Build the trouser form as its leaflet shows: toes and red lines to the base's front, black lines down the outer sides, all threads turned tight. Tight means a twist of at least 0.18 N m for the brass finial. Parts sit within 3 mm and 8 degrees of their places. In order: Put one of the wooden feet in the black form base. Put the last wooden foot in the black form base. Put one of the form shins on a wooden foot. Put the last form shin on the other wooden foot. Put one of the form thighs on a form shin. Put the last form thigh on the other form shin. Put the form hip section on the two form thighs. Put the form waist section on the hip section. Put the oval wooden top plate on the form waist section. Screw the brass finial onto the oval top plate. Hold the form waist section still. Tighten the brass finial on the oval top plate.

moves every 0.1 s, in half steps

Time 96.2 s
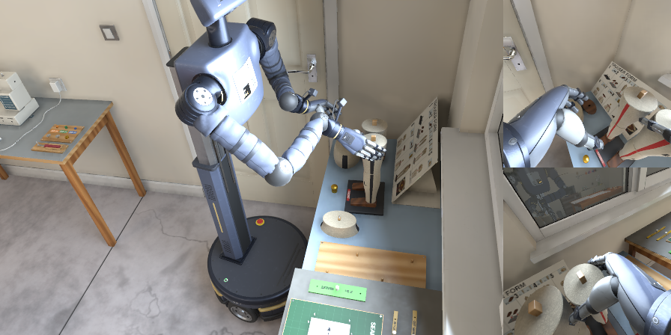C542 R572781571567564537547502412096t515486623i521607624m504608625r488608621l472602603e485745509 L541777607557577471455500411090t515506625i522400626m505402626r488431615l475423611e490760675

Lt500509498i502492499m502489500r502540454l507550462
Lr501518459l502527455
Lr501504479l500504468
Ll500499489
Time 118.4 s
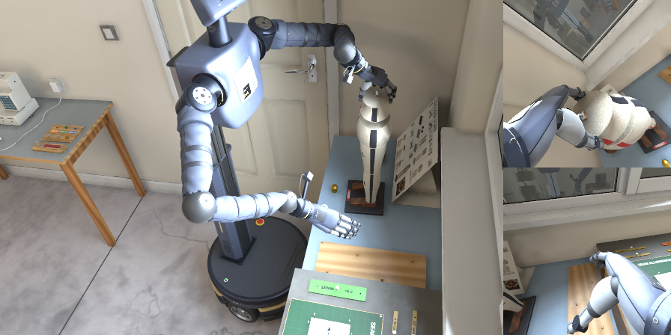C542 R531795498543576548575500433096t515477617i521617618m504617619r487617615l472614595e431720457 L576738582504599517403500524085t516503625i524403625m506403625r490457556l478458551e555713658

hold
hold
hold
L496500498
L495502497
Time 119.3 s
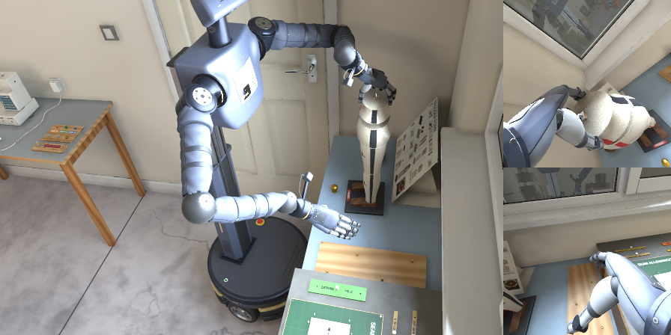C542 R531795497543576548575500433096t515477617i521617618m504617619r487617615l472614595e430720457 L575740582504598518403499524085t516503625i524403625m506403625r490457556l478458551e555714657

L499506502t502456497
L500506500
hold
hold
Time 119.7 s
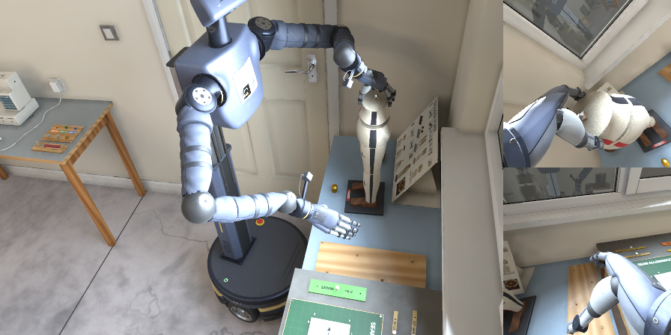C542 R531795498543576548575500433096t515477617i521617618m504617619r487617615l472614595e430720457 L575742582504598518403500524085t516503625i524403625m506403625r490457556l478458551e554715658

hold
L497498501
hold
L500504500t501457497
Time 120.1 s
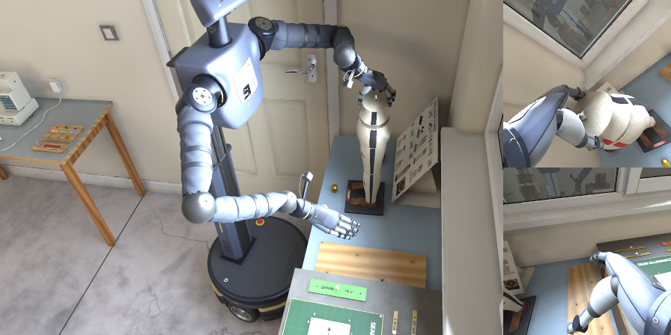C542 R531795498543576548575500433096t515477617i521617618m504617619r487617615l472614595e430720457 L575742582504598518403499524085t516503625i524403625m506403625r490457556l478458551e554715658

L500510500
L500514500
L498516499
L498514499
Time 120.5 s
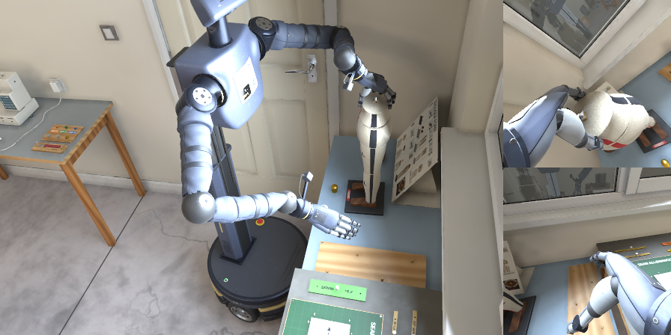C542 R531795498543576548575500433096t515477617i521617618m504617619r487617615l472614595e430720457 L575745582504598518403499524085t516503625i524403625m506403625r490457556l478458551e554716658

L500510500t501468500i499519502m500517499
Lt500489501i500506501m500506500
L497500501t500501500i500499500m500499500
Lt500502500i500498500m500498500
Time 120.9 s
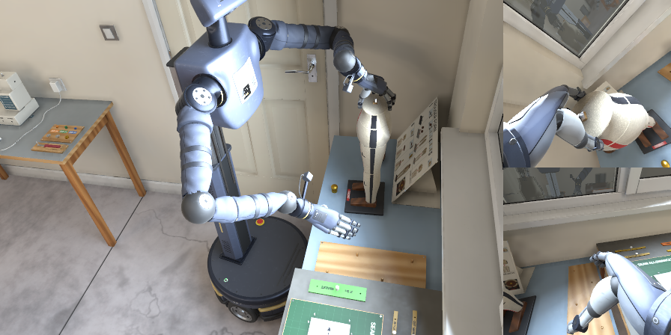C542 R531795498543576548575500433096t515477617i521617618m504617619r487617615l472614595e430720457 L575746582504598517403500524088t516505624i524402625m506402625r490457556l478458551e554716658

Lt500502500i500497500m500497500
Lt500502500i500498500m500496500
Lt500506499i500494499m500493500r500500503l500502504
Li500496499r500501504l500501503
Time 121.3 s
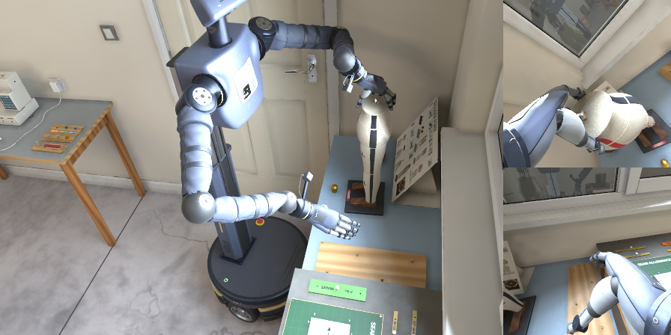C542 R531795498543576548575500433096t515477617i521617618m504617619r487617615l472614595e430720457 L575746582504598517403500524096t515511623i524394624m506395625r490458558l478459553e554716658

Li500497499r500502507l501502505
Ll500500503
R502500501 L502500501i500500501r500499503l500500503
Lr500500502l500500502
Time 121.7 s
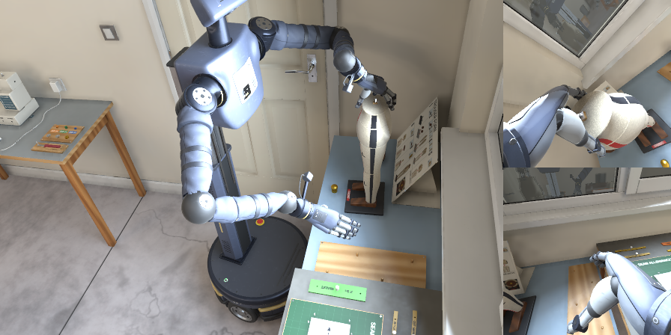C542 R531795498543576548575500433096t515477617i521617618m504617619r487617615l472614595e431720457 L575746582504598518403499524096t515513623i524393624m506394625r490459564l478460557e554716658

Lm501500500
L498490499l501500501
L497476496r500501501l501500501
L501452494e513474484
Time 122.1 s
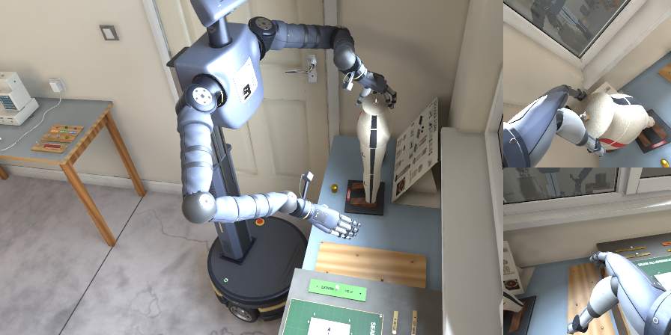C542 R531795498543576548575500433096t515477617i521617618m504617619r487617615l472614595e431720457 L575743581504598518403499524096t515513623i524395625m507394625r490460565l479460559e554716658

L505428489r500500501l500501501e522438482
L531426496498500499500e520422501
R498500499 L567446509496500500500e506444523
R499500502 L597480526492500503500e493476537
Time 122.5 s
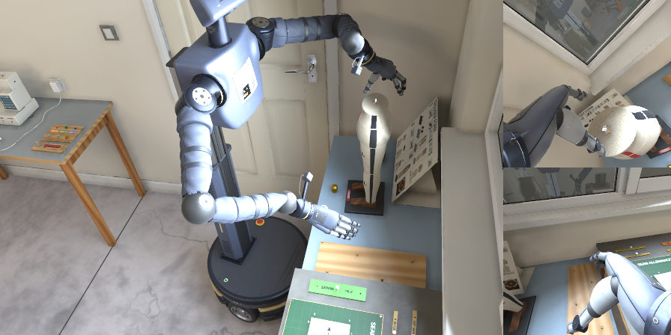C542 R531795497543576548575500433096t515477617i521617618m504617619r487617615l472614595e431720457 L584730581504599516403500524096t515513623i524395625m507394625r490460566l478461560e557703658

L611514538491502504500
L615538542490502502500
L614552544488502501500
L608558543488502501500
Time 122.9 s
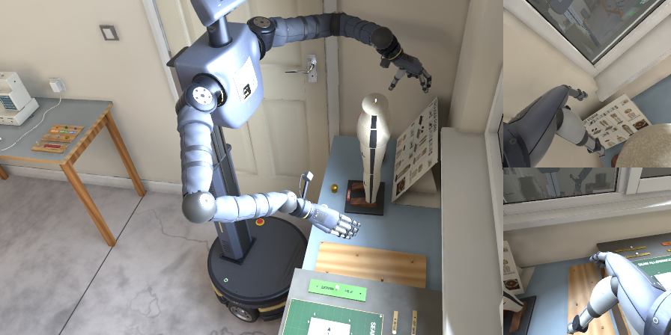C542 R531795498543576548575500433096t515477617i521617618m504617619r487617615l472614595e431720457 L608738590501600508403499525096t515513623i524395625m507394625r490460566l478461560e554704665

R499500497 L604564543490502502500
L594572550491502500500
L583582558489502499500
L563594566492502498500
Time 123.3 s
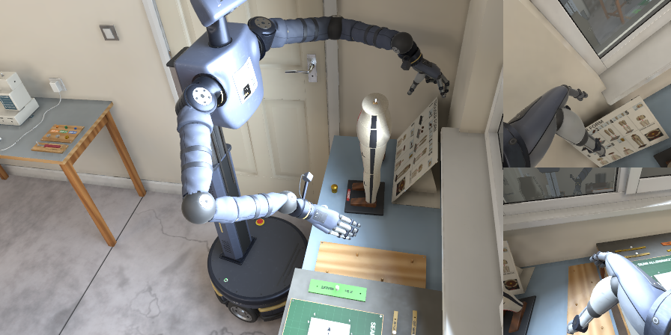C542 R531795497543576548575500433096t515477617i521617618m504617619r487617615l472614595e431720457 L627753600500600502404499527096t515513623i524395625m507394625r490460566l478461560e552709667

L544602567
L522608567498500499500
L503610569
L486610567
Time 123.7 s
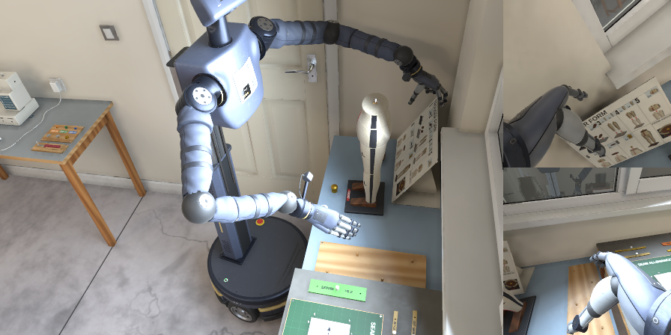C542 R531795498543576548575500433096t515477617i521617618m504617619r487617615l472614595e431720457 L631776614499600501404499527096t515513623i524395625m507394625r490460566l478461560e548716672

L472608564
L466606563
L463608560
L460610554e475524519
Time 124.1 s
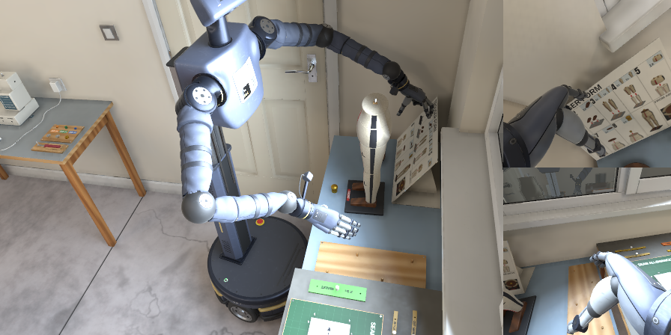C542 R531795498543576548575500433096t515477617i521617618m504617619r487617615l472614595e431720457 L624799627500600501404500527096t515513623i524395625m507394625r490460566l478461560e541722678

L457612545
L457612532
L452616516
L447614498
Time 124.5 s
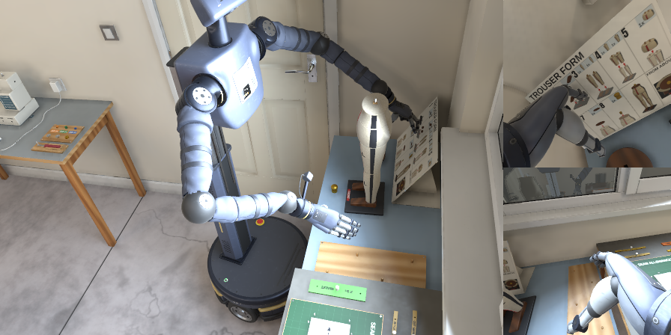C542 R531795498543576548575500433096t515477617i521617618m504617619r487617615l472614595e431720457 L615823633500600500404500527096t515513623i524395625m507394625r490460566l478461560e536730678

L442610482
L437602495
L431592530
L432574560
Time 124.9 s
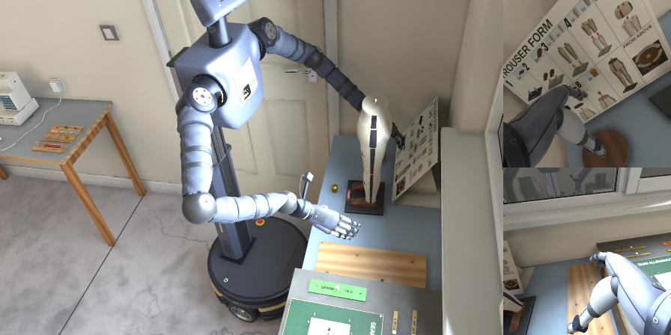C542 R531795497543576548575500433096t515477617i521617618m504617619r487617615l472614595e431720457 L601844636500600501404499527096t515513623i524395625m507394625r490460566l478461560e528742674

L441554573
L457534563
L474520543
L487508522
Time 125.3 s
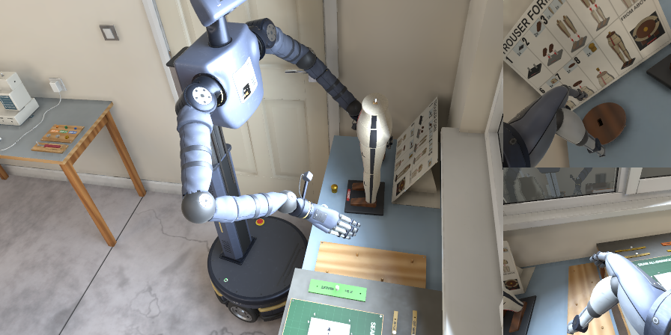C542 R531795498543576548575500433096t515477617i521617618m504617619r487617615l472614595e431720457 L593851647500600500404500527096t515513623i524395625m507394625r490460566l478461560e521745679

L495502509500500500500
hold
hold
L501508498
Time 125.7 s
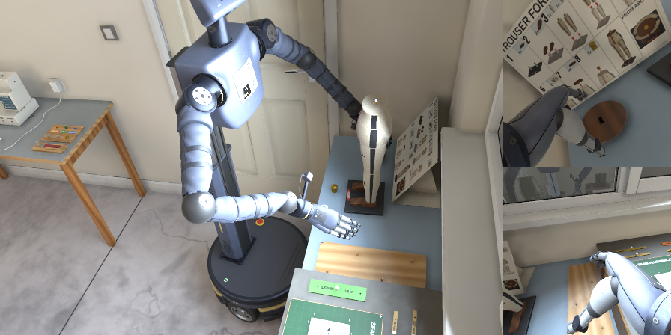C542 R531795498543576548575500433096t515477617i521617618m504617619r487617615l472614595e431720457 L593851648500600500404500527096t515513623i524395625m507394625r490460566l478461560e520745679

L501518498500502500500
L502534496
L502544496498502499500
L499546497
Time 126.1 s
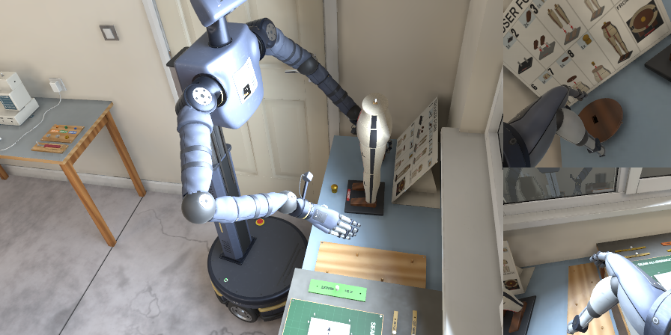C542 R531795498543576548575500433096t515477617i521617618m504617619r487617615l472614595e431720457 L593859647500600499404500529096t515513623i524395625m507394625r490460566l478461560e522748673

L500538500500500500500t500496501i500505501m500504500
L500528500t500488501i500511501m500512500
L502520501t499492501m500512500
Li500500499m500505500
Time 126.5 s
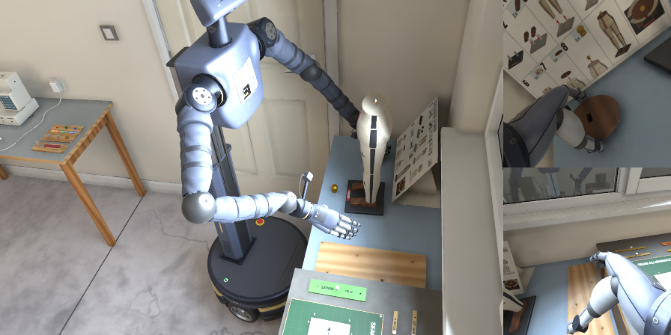C542 R531795498543576548575500433096t515477617i521617618m504617619r487617615l472614595e431720457 L593864647500600499404500529089t515507624i524403626m507403625r490460566l478461560e524752664

L500504500t500489502i500500501m500503500
Lt501468502i499510502m499511500r500500497l501499498
Lt502452497i499521502m499521498
Lt503447494i498525502m499526498r500500497l501500497
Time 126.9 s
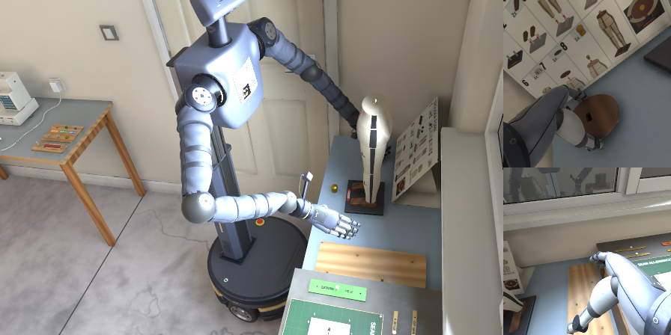C542 R531795498543576548575500433096t515477617i521617618m504617619r487617615l472614595e431720457 L593864647500600500404500529085t516503625i524403626m506403625r490460564l479460558e525752663

R500500500 Lt503448493i498525501m500527497r500500497l500500498
L500500500r500500497l500500498
L500488500t502448493r500500497l500500498
L502470501r500500497l501499498
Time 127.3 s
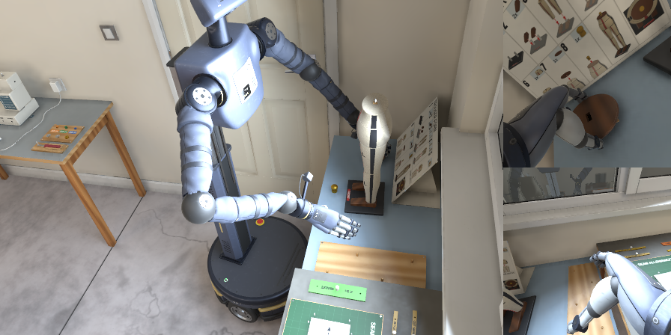C542 R531795498543576548575500433096t515477617i521617618m504617619r487617615l472614595e430720457 L593862647500600500404500529085t516503625i523403626m506403625r490460560l479460555e524751665

L512440495
L520416483r500499497l500499498
L532398471
L542388465
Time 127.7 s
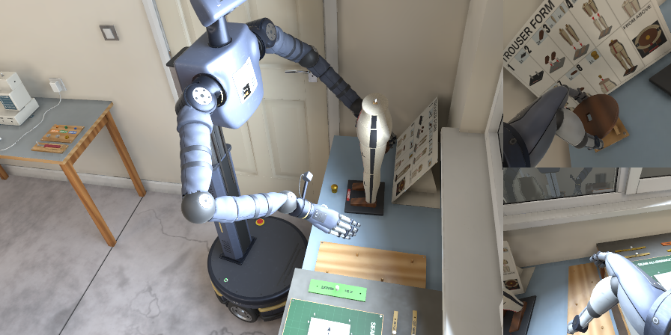C542 R531795498543576548575500433096t515477617i521617618m504617619r487617615l472614595e430720457 L598844643500600500404500528085t515503625i523403626m506403625r490459557l478459552e524743678

L547384461500498500500r500499499l500499498e539432533
L548386459e537436523
L549386460499498502500
L549386460r499498499
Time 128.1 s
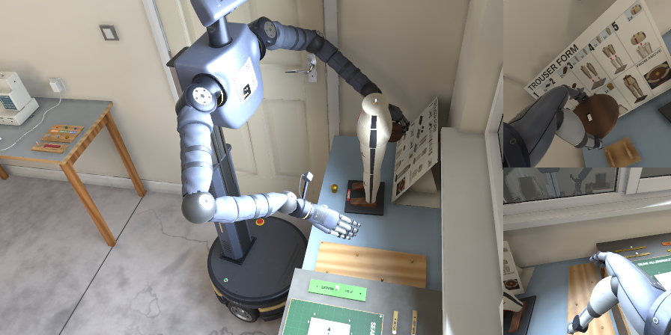C542 R531795498543576548575500433096t515477617i521617618m504617619r487617615l472614595e430720457 L609820634500600500404500527085t515503625i523403626m506403625r490458556l478458551e531730684

L549384460
L549384460500498500500
L550386458
L550386458500498500500
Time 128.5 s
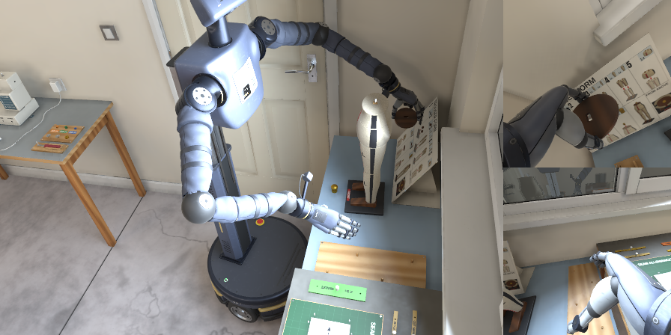C542 R531795498543576548575500433096t515477617i521617618m504617619r487617615l472614595e430720457 L619795626500600500403500526085t515503625i523403626m506403625r490457556l478458550e537722683

L551386456
L550384458
L550386458500498500500e538470465
L548384457e541468458
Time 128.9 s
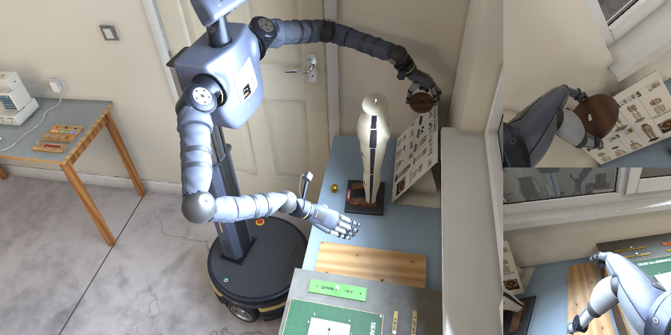C542 R531795498543576548575500433096t515477617i521617618m504617619r487617615l472614595e430720457 L630771617500600500403500525085t515503625i523403626m506403625r490457556l478458550e544716677

L544384457500498500500e538468456
L537384454
L517384448500498500500
L495386444
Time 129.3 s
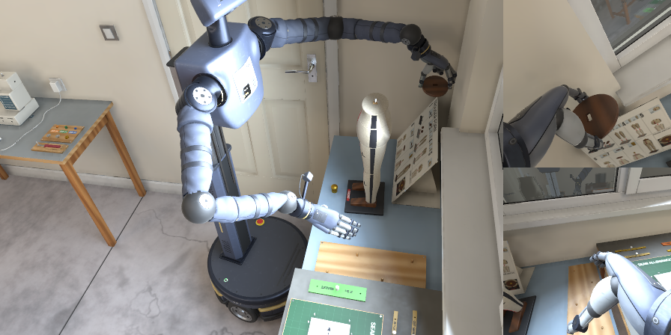C542 R531795498543576548575500433096t515477617i521617618m504617619r487617615l472614595e430720457 L635746606500600500403500524085t515503625i523403626m506403625r490457556l478458550e552709668

L461398440
L430414443
L404440447e500484509
L388460450e497486514
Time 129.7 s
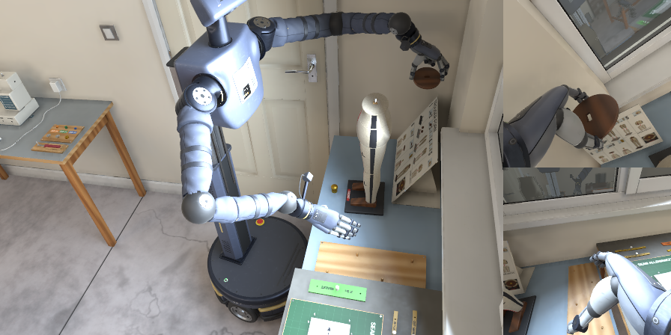C542 R531795498543576548575500433096t515477617i521617618m504617619r487617615l472614595e431720457 L619730594501600500403501524085t515503625i523403626m506403625r490457556l478458550e554705666

L380478453
L379488452
L379502452
L381518451501500503500
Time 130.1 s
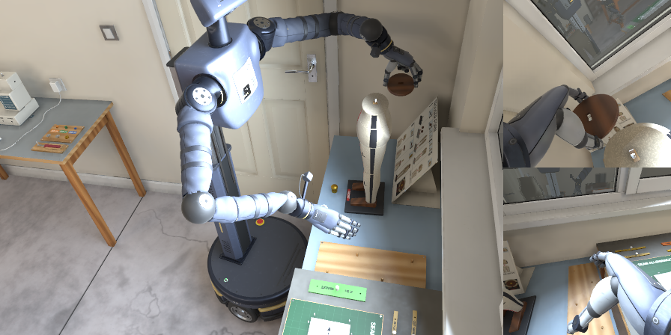C542 R531795498543576548575500433096t515477617i521617618m504617619r487617615l472614595e430720457 L594728585501600500403501523085t515503625i523403626m506403625r490457556l478458550e554705667

L391534463t501448493
L408542478
L434530498
L460514513
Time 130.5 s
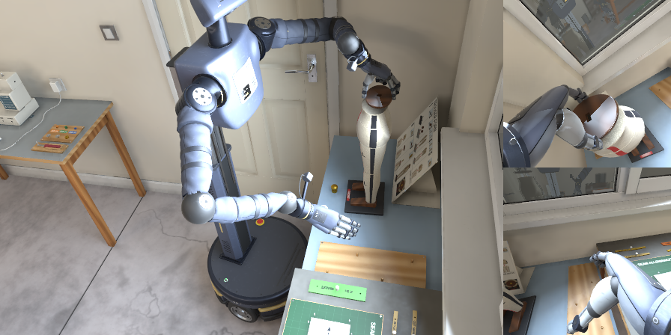C542 R531795497543576548575500433096t515477617i521617618m504617619r487617615l472614595e430720457 L577734581501600500403501523085t514502625i524403626m506402625r490457556l478458550e553709665

L482504513
hold
hold
hold
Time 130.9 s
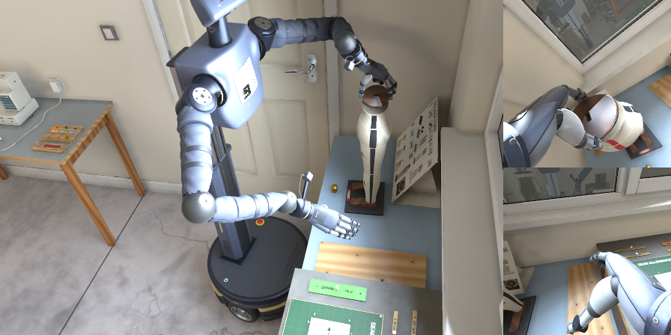C542 R531795498543576548575500433096t515477617i521617618m504617619r487617615l472614595e430720457 L576735583500600500403500523085t514502625i524403626m506402625r490457556l478458550e553709666

L499500497
L497502496
L497506496
L498510495502498501500t504449493m500528497
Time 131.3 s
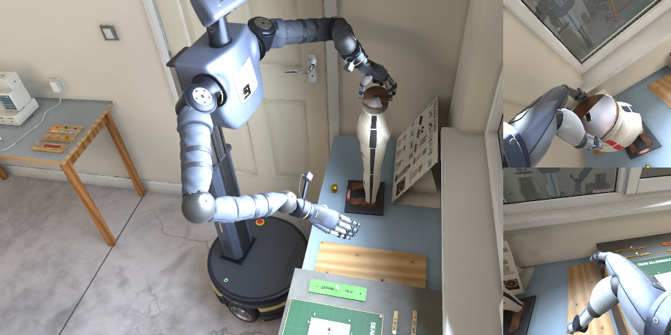C542 R531795498543576548575500433096t515477617i521617618m504617619r487617615l472614595e430720457 L575736582500600500403500523085t514503625i524403626m506403625r490457556l478458550e553710666

L497514496
L499516497
L500516500
L499512502
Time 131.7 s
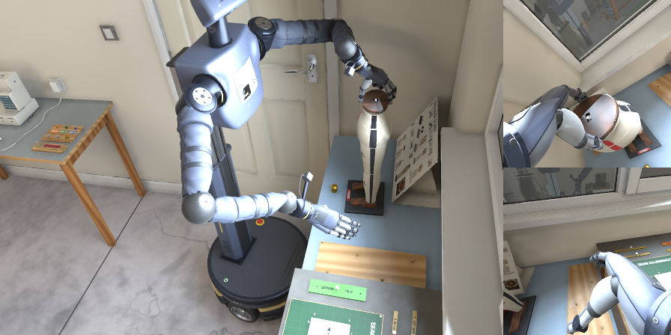C542 R531795498543576548575500433096t515477617i521617618m504617619r487617615l472614595e430720457 L575739581499600501403499522085t515503625i524403626m506403625r490457556l478458550e553711665

L499510502
L500508500
hold
hold
hold
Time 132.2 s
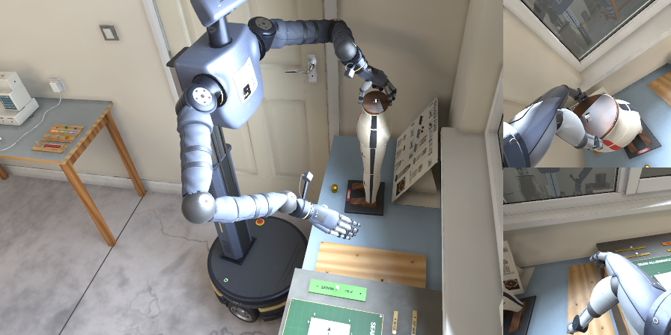C542 R531795498543576548575500433096t515477617i521617618m504617619r487617615l472614595e430720457 L575740581499600501403499522085t515503625i524403626m506403625r490457556l478458550e552712666

L500504500
L500508500t502461498i498519502m500521499e499496506
Lt501487501i499506501m500507500
L500500500t500501500i500499500m500499500
